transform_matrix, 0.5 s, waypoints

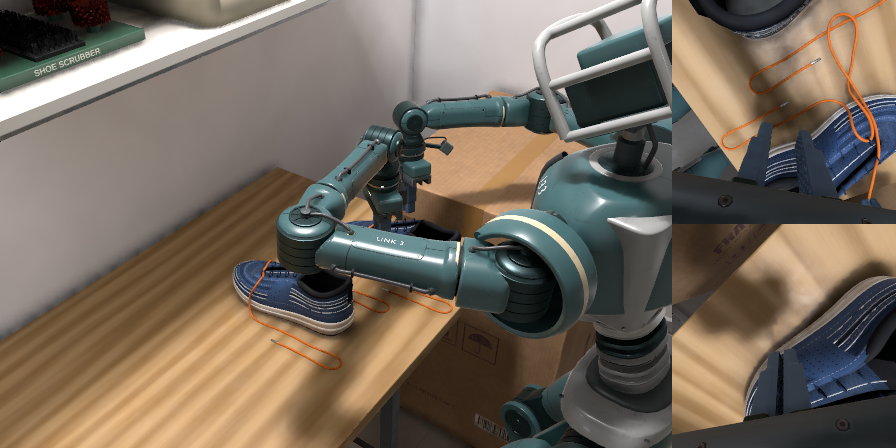R 497 -78 98, -10 8 -99, -93 34 12, 3. L 420 101 147, 0 0 -100, 86 -52 0, 24. Base. Camera -278 889 919, 59 -56 -57, -70 -71 -3
right matrix: -0.349 -0.932 -0.096 0.497 -0.936 0.343 0.076 -0.078 -0.038 0.117 -0.992 0.098; gripper: 0.003
left matrix: 0.518 0.855 0.000 0.420 0.855 -0.518 0.002 0.101 0.002 -0.001 -1.000 0.147; gripper: 0.024
base: 0.000 0.000 0.000

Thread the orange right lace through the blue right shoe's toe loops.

right matrix: -0.644 -0.765 -0.006 0.419 -0.765 0.644 -0.010 -0.156 0.011 -0.002 -1.000 0.118; gripper: 0.001
left matrix: 0.834 0.552 0.001 0.399 0.552 -0.834 0.002 0.093 0.002 -0.001 -1.000 0.097
